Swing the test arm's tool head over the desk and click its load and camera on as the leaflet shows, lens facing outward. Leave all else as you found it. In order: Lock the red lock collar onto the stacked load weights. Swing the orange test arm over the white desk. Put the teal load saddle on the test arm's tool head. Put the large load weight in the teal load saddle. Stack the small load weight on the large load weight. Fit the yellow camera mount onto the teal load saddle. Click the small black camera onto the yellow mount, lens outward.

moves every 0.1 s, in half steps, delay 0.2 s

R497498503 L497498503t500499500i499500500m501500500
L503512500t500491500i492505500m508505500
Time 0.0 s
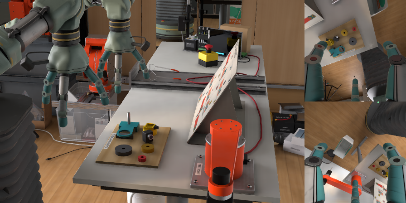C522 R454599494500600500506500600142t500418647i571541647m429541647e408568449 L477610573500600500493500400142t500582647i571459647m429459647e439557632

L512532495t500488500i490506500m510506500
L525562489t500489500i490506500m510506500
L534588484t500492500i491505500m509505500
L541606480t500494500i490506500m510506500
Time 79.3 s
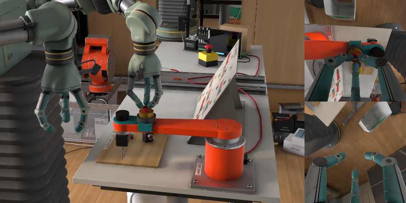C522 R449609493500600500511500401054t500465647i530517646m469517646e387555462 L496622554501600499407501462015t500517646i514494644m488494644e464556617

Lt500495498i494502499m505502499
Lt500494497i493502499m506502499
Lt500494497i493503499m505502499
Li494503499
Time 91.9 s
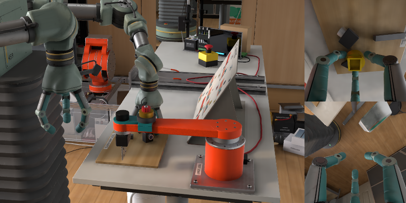C522 R450609493500600500511500401054t500465647i530517646m469517646e387555462 L497670613500600500403500476049t500533646i528484647m471484647e474580672

Lt500498499i494503498m504502498
Lt500494497i489507496m510505496
Lt500490496i484510494m515509494
L498494501
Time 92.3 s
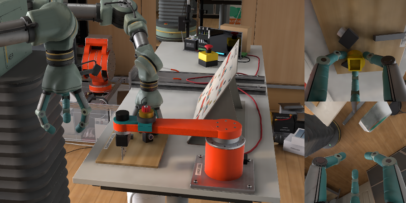C522 R450609493500600500511500401054t500465647i530517646m469517646e387555462 L497670613500600500403500476046t500530646i527484647m472484647e474580672

L498478501
L498462501m514507495
L498452501
L497454503
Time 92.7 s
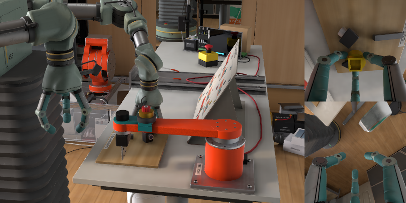C522 R450609493500600500511500401054t500465647i530517646m469517646e387555462 L497668613500600500403500476044t500530646i526486646m473485646e474580672

L496470501
L498486501
L498496501
hold
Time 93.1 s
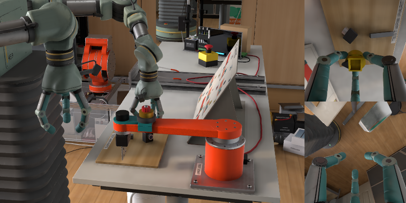C522 R450609493500600500511500401054t500465647i530517646m469517646e387555462 L497662613500600500403500476044t500530646i526486646m473485646e474575674

hold
L496486498500490500500
L495474494500476500500
L494456487500460500500
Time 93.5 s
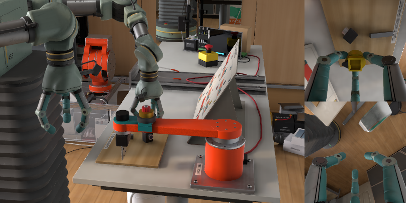C522 R450609493500600500511500401054t500465647i530517646m469517646e387555462 L497662613500600500403500476044t500530646i526486646m473485646e474574673

L493444482500448500500
L490434479500436500500
L489426478500428500500
L489422475500424500500
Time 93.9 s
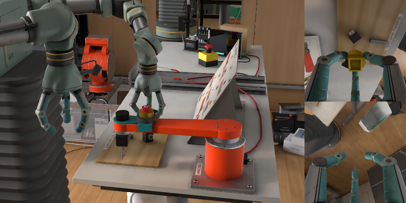C522 R450609493500600500511500401054t500465647i530517646m469517646e387555462 L497653610500600500413500451044t500530646i526486646m473485646e474571673

L489422475500422500500
L489422475500422500500
L489422475500422500500
L489422475500424500500
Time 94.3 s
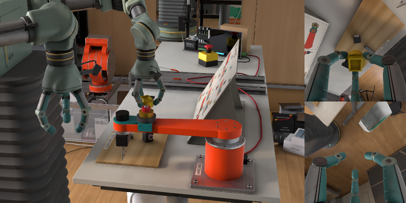C522 R450609493500600500511500401054t500465647i530517646m469517646e387555462 L495639605500600500447500415044t500530646i526486646m473485646e473564671

L488424474500424500500i485507495
L488430471500422500500
L487438464500422500500
L484450456500424500500e500488457
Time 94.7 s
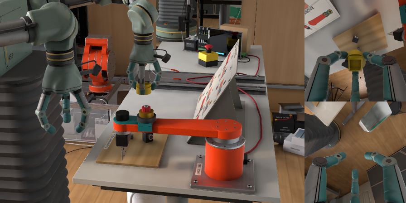C522 R450609493500600500511500401054t500465647i530517646m469517646e387555462 L493625600500600500494500400044t500530646i526485646m473485646e473557667

L481462447500424500500e502498451
L478476440500422500500
L475486434502422499500
L474492430502422499500
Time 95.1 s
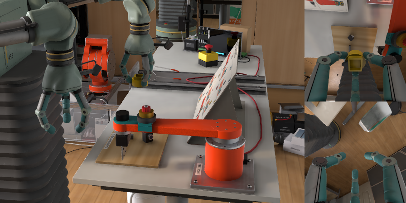C522 R450609493500600500511500401054t500465647i530517646m469517646e387555462 L490617591499600500543500410044t500530646i526485647m473485646e473554661

L474496427499424498500
L473496426499424498500
L473498426499424498500
L473498426500422500500
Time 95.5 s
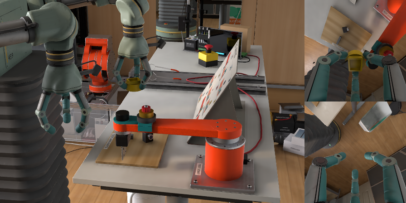C522 R450609493500600500511500401054t500465647i530517646m469517646e387555462 L486616577500600500582500442044t500530646i526485647m473485646e472555648

L473498426500422500500
L473496426499422498500
L473496426499424498500
L475498434499430498500
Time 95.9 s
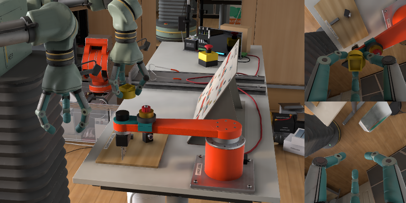C522 R450609493500600500511500401054t500465647i530517646m469517646e387555462 L481616562500600500599500489044t500530646i526485647m473485646e470557634

L479500444499440498500
L486512462499458498500
L490522479498476501500
L495520494498490501500
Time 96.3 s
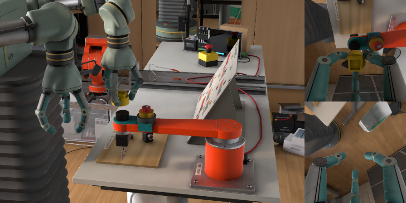C522 R450609493500600500511500401054t500465647i530517646m469517646e387555462 L477616550501600500595500532044t500530646i526485647m473485646e466559621

hold
L497500503
hold
hold
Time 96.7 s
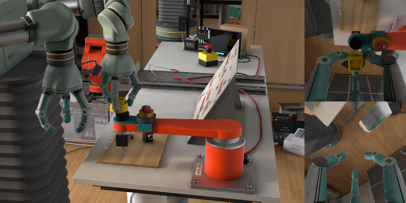C522 R450609493500600500511500401054t500465647i530517646m469517646e387555462 L477619548500600500592500539044t500530646i526485647m473485646e466562618

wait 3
L497496503500498500500
hold
hold
L499502514499500493500
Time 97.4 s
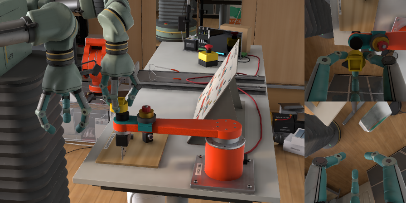C522 R450609493500600500511500401054t500465647i530517646m469517646e387555462 L477619548500600500592500539044t500530646i526485647m473485646e466562618

L498508525498500486500
L499514535497500481500e517514533
L496514538499500480500
L496512535498500483500
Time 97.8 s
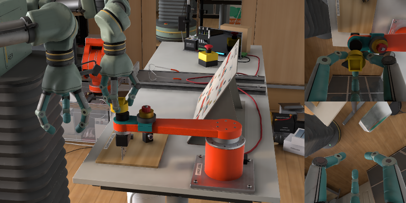C522 R450609493500600500511500401054t500465647i530517646m469517646e387555462 L477621550505600499592495539044t500530646i526485647m473485646e467562620

L496510530500500484500
L497510518
L497508508
L500506503
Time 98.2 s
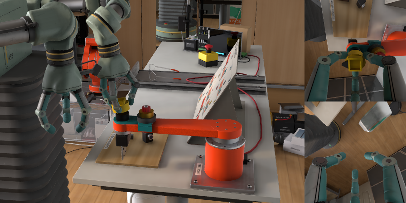C522 R450609493500600500511500401054t500465647i530517646m469517646e387555462 L477623556517599498591485539044t500530646i526485647m473485646e469563627

L500504503
L501502502
L503500503499500498500
L504498502
